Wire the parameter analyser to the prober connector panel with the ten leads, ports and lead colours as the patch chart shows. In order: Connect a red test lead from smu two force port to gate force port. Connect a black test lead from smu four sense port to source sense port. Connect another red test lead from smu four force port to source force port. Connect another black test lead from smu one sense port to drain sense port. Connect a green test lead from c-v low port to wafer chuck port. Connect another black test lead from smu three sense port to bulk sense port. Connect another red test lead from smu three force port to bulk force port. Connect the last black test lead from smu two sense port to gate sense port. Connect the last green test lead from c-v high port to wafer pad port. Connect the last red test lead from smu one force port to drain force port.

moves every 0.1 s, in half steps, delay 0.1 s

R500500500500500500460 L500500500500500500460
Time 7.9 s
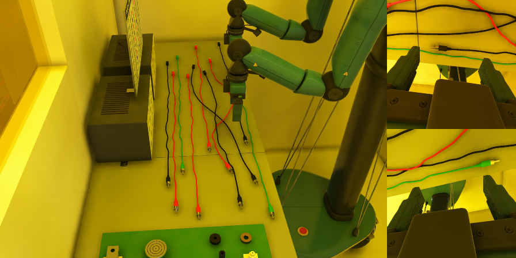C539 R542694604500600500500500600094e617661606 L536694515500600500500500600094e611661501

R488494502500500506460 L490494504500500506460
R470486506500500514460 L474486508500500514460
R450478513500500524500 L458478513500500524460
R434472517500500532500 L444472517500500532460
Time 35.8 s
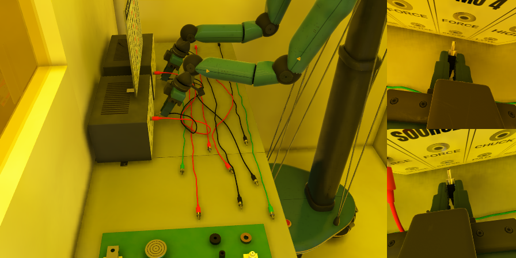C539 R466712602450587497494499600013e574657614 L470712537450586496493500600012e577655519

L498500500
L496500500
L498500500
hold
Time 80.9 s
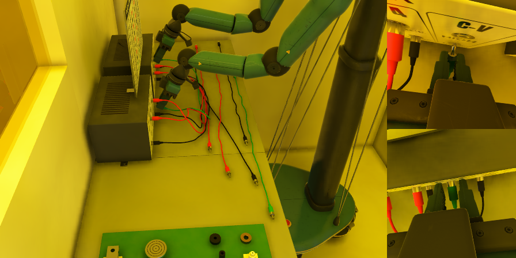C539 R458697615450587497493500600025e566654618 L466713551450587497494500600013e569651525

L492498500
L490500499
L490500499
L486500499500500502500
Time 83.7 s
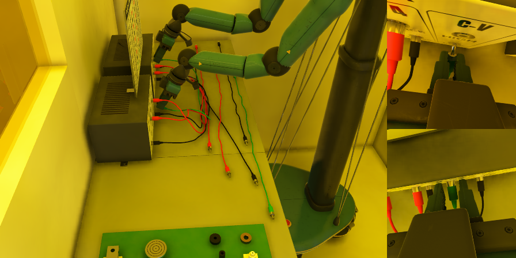C539 R458696615450587497493500600025e566654618 L465713551450586497494500600013e569651525

L490500499
L486496499
hold
hold
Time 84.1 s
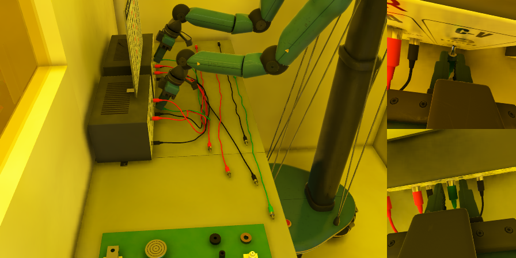C539 R458696615450587497493500600025e567655618 L464714551451587497494500600013e567650526

hold
L498498500
L508498500
L512490501
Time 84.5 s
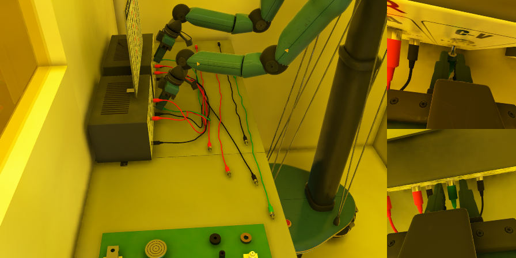C539 R458696615450587497493500600025e567655618 L464714551451587497494500600013e567650526

L510484501
L502488500
L494498500
L490500499
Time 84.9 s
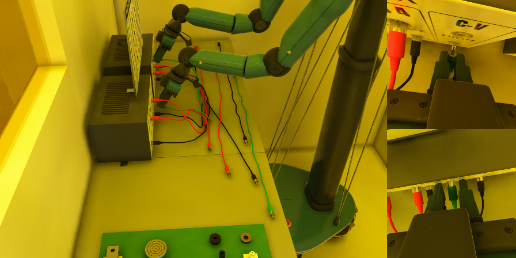C539 R458696615450587497493500600025e566654618 L466712551450586497494500600013e570651525

L492500498
L490500497
L486498497
L484498499
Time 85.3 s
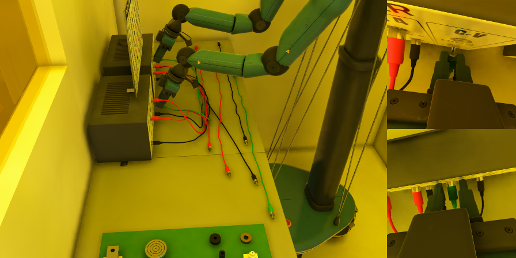C539 R458696615450587497493500600025e567654618 L465712551450587497494500600013e568651525

hold
hold
L498498500
L508500500
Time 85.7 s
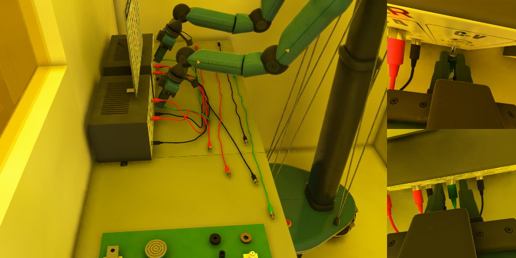C539 R459696615450587497493500600025e567654618 L465712551451587497494500600013e567650526

L510504499
L506504496
L500502496
L496500498
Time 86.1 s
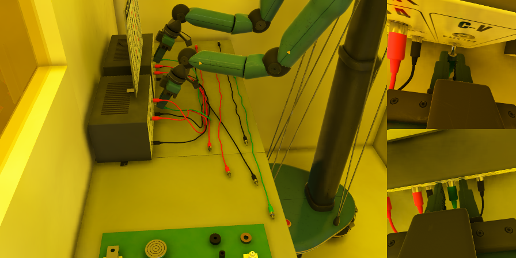C539 R458697615450587497493500600025e566655618 L466712550450586497494500600013e570652525

L492500500
L492500500
L490498499
L486498499
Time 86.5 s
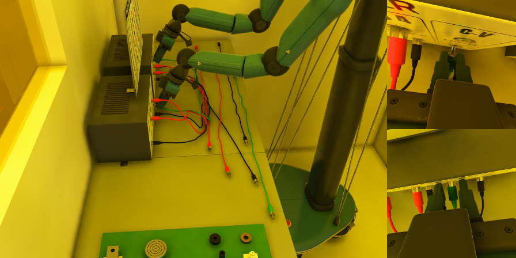C539 R458697615450587497493500600025e566654618 L465713550450587497494500600013e568651525

L484498499
hold
hold
L498500500
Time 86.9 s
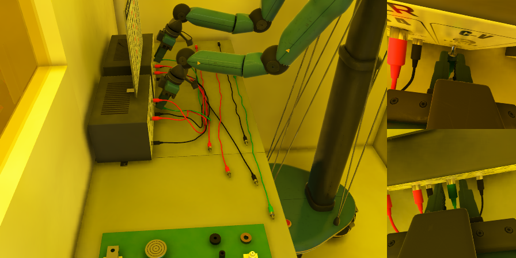C539 R459696615450587497493500600025e567654618 L465713550451587497494500600013e567650525

L508500500
L510500505
L506498508
L500498508
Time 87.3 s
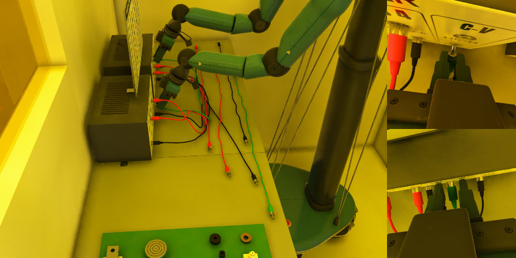C539 R458697615450587497493500600025e567655618 L465713551450587497494500600013e569651525

L496498504
L492500500
L490500497
L490498497
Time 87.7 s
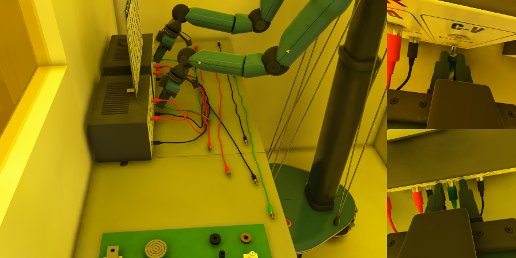C539 R458697615450587497493500600025e566654618 L465713551450587497494500600013e568651526

L486498499
L484498499
hold
hold
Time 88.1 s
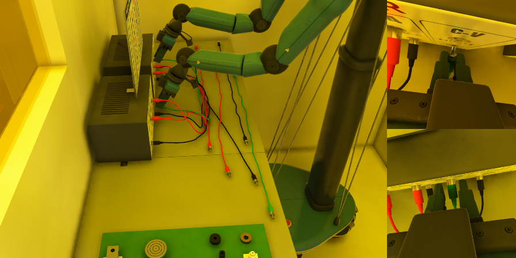C539 R459696615450587497493500600025e567654618 L465713551451587497494500600013e567650526

L498498500
L506500498
L510498495
L508494492
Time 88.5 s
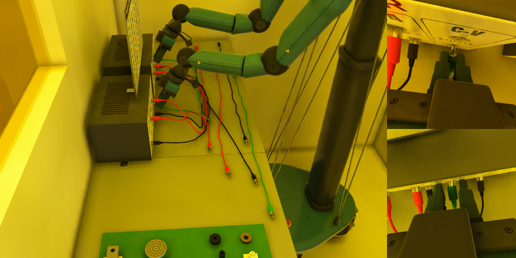C539 R458697615450587497493500600025e567655618 L465713551450587497494500600013e569651526

L502494494
L496498498
L492498500
L490500499
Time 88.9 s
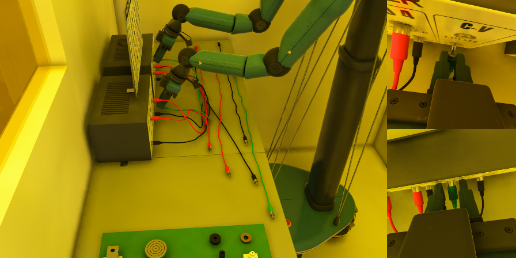C539 R458696615450587497493500600025e566654618 L465712550450586497494500600013e569651525

L488500499
L486498499
L484498499
hold
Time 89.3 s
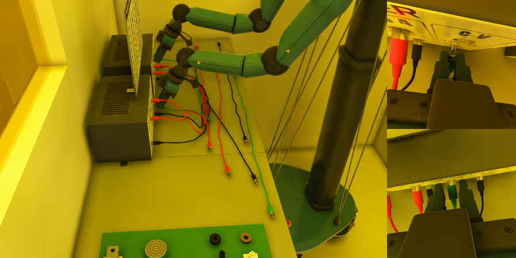C539 R458696615450587497493500600025e567654618 L465712550451587497494500600013e568650525

hold
L498500500
L508500500
L510500507
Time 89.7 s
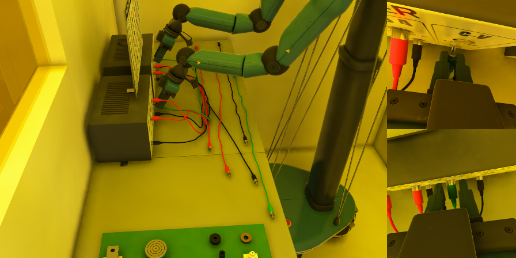C539 R458696615450587497493500600025e567655618 L465712550451587497494500600013e568651525

L506498508
L500498506
L496500502
L492500500
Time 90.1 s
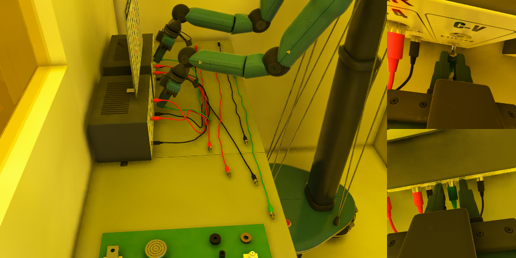C539 R458696615450587497493500600025e566654618 L465712551450586497494500600013e569651525

L490500499
L490498499
L486498499
L484498499
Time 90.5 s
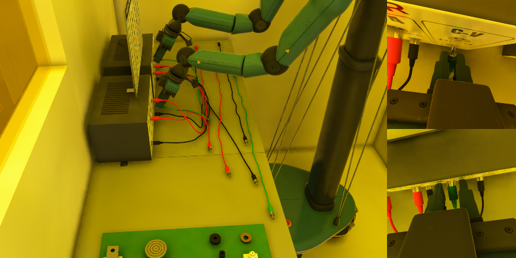C539 R458696615450587497493500600025e567654618 L465712551451587497494500600013e568650526

hold
hold
L498498500
L508500498
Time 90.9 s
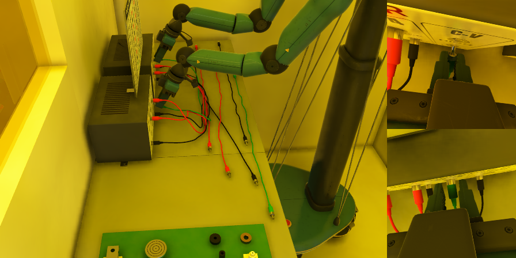C539 R459696615450587497493500600025e567654618 L465712551451587497494500600013e567650526

L510506497
L506508492
L500504494
L496500498
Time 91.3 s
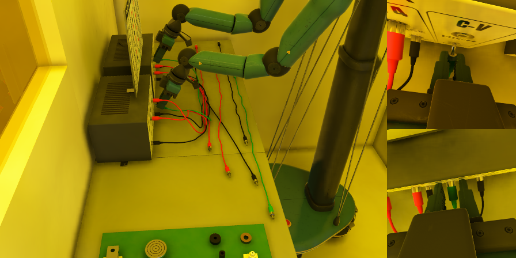C539 R458697615450587497493500600025e566655618 L466713550450587497494500600013e569651525

L492498500
L490500499
L490500499
L486498499
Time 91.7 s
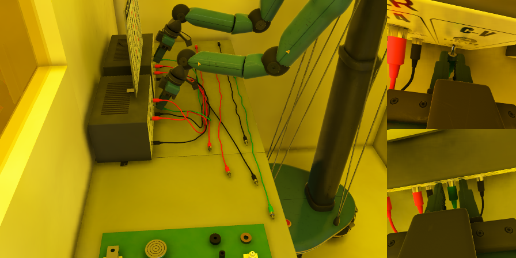C539 R458696615450587497493500600025e566654618 L465713550450587497494500600013e568651525

L484498499
hold
hold
L496500500
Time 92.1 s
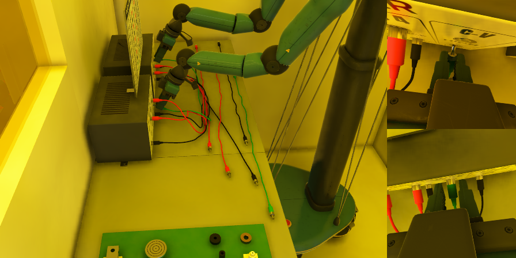C539 R459696615450587497493500600025e567654618 L465713550451587497494500600013e567650525

L506500500
L510500505
L508500508
L500498508
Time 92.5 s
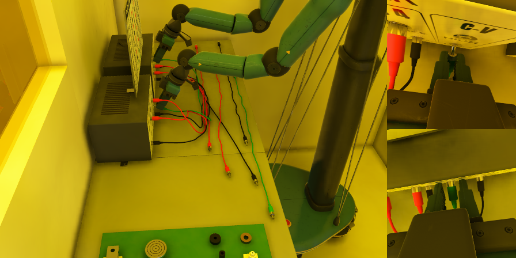C539 R458697615450587497493500600025e567655618 L465713551450587497494500600013e569651525

L496498504
L492500500
L490500497
L490498497
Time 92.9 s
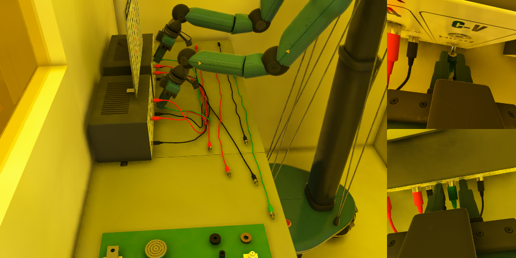C539 R458697615450587497493500600025e566654618 L465713551450587497494500600013e568651526

L486498499
L484498499
hold
hold
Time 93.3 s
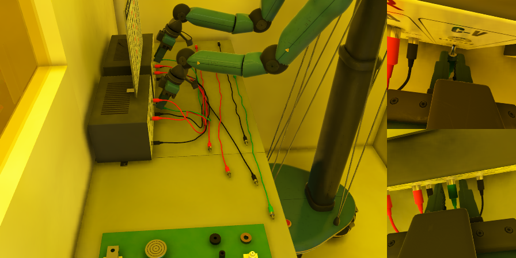C539 R459696615450587497493500600025e567654618 L465713551451587497494500600013e567650526

L508494498
L526490497
L526498497
L512498499
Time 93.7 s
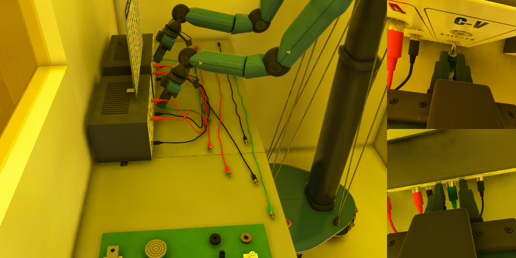C539 R458697615450587497493500600025e567655618 L467712551450587497494500600013e571652525

hold
hold
hold
L518502509
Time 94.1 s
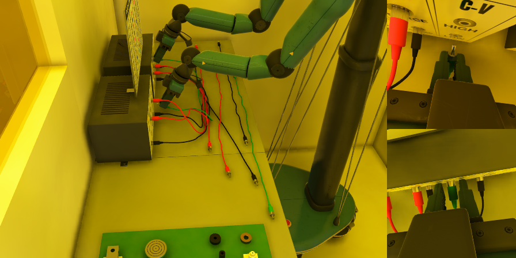C539 R458697615450587497493500600025e566654618 L468712551450587497494500600013e572653525

L537502520
L549510525
L549520525
L533530518
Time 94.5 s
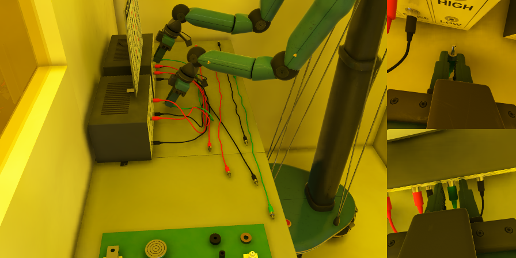C539 R458697615450587497493500600025e567654618 L475713554450587497494500600013e578655524

L514536509
L506534502
L504524502
L502512500
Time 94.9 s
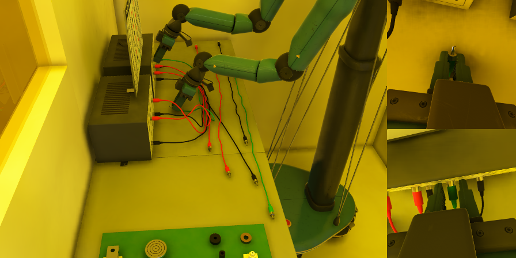C539 R458697615450587497493500600025e567654618 L480720557450586497494500600013e580656525

L504510500
hold
hold
L504510500500500498511
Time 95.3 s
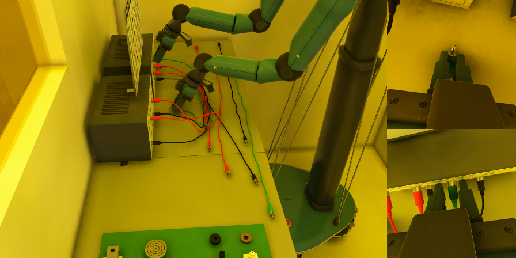C539 R458696615450587497493500600025e567654618 L480721557449586497494500600013e580656525

hold
hold
hold
hold
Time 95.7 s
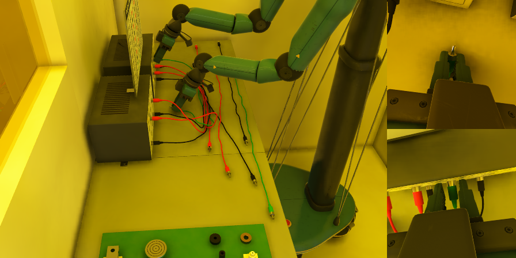C539 R458696615450587497493500600025e567654618 L480721557450586497494500600015e580656525

hold
hold
hold
hold
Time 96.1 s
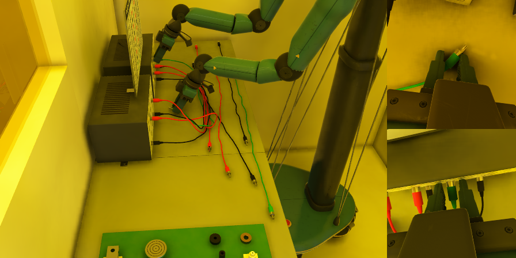C539 R458697615450587497493500600025e567655618 L480722557450587497494500600024e580656525

hold
hold
L498500500500508500500
L498500502500518500500
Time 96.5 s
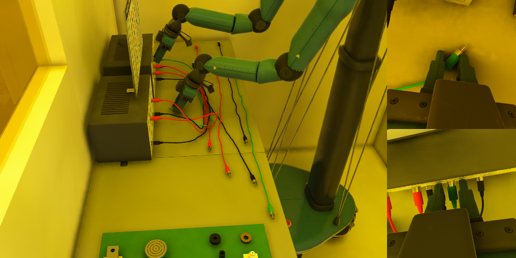C539 R458697615450587497493500600025e567654618 L480722557450587497494500600024e580656525

L498500502500526500500
L498500502500532500500
L498500502500534500500
L498498502500534500500
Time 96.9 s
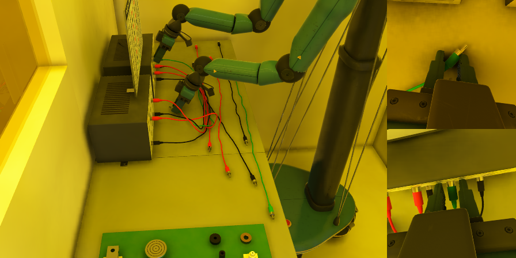C539 R458697615450587497493500600025e567654618 L480722558451587507513500599024e581656523

L498498502500536500500
L498500502500536500500
L500500502500534500500
L500498502500532500500
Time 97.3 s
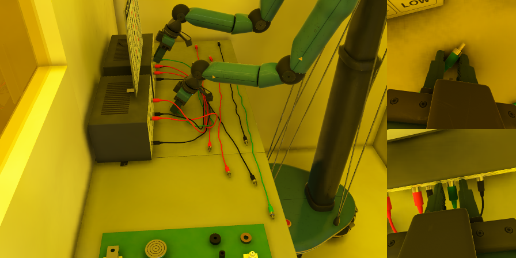C539 R458697615450587497493500600025e567654618 L479722558454587520539500592024e580656521

L500500500500528500500
L500500500500522500500
L500500500500512500500
hold
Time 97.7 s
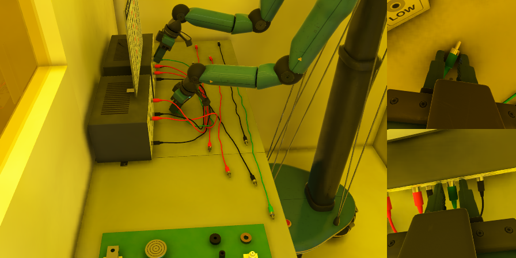C539 R458697615450587497493500600025e567654618 L479722558459587529558500581024e578656519

hold
hold
L498502502500510500500
L496504504500518500500
L496502502500512500500
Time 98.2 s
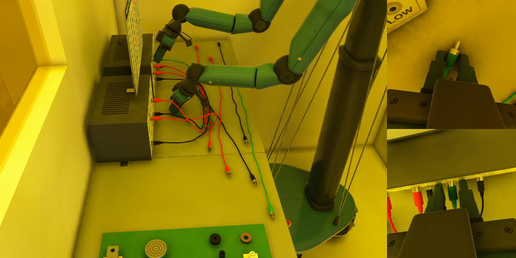C539 R458697615450587497493500600025e567654618 L479722558461587531562500579024e577656519

L498502500500504500500
hold
hold
L500502500500500500482
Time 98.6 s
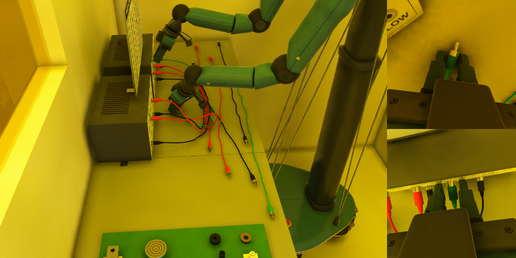C539 R458696615450587497493500600025e567654618 L478723559463587533566500575024e576655519

hold
hold
hold
hold
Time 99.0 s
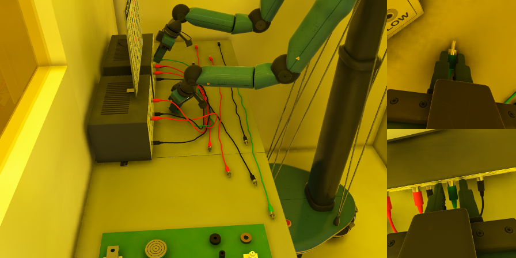C539 R458697615450587497493500600025e567654618 L478723559463587533566500575012e576655519

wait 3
L506482506
L511462513500498500500
L515452515500488500500
L517454515500478500500
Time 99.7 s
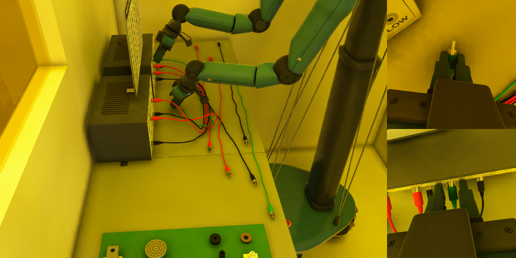C539 R458697615450587497493500600025e567655618 L480717560462587532565500576012e578656519

L514466509500470500500
L508480502500466500500
L502488496500466500500
L499492490500468500500
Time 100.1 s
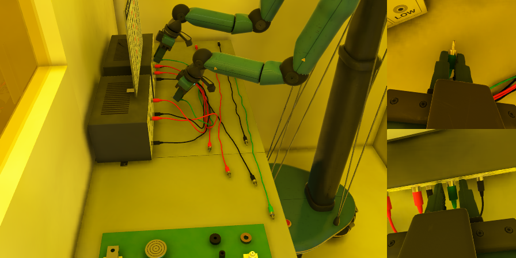C539 R458697615450587497493500600025e567654618 L483711562456587524548500588012e583657520

L495496484500468500500
L491500480500466500500
L485502475500466500500
L479504471500466500500
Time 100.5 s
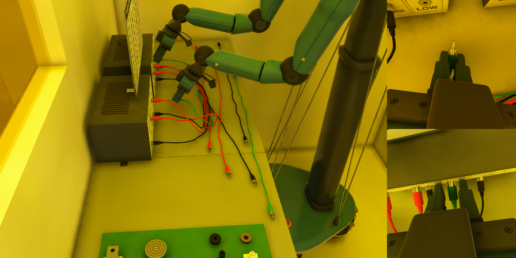C539 R458697615450587497493500600025e567654618 L481710558451587510521500598012e584657521

L472504470500466500500
L463506474500470500500
L457508484500480500500
L456508492498488500500
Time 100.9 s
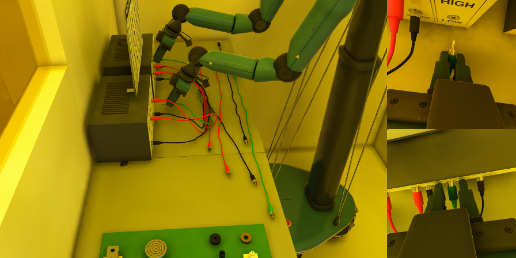C539 R458697615450587497493500600025e567654618 L474712552450587499497500600012e578655523

L474504497
L494500500
hold
hold
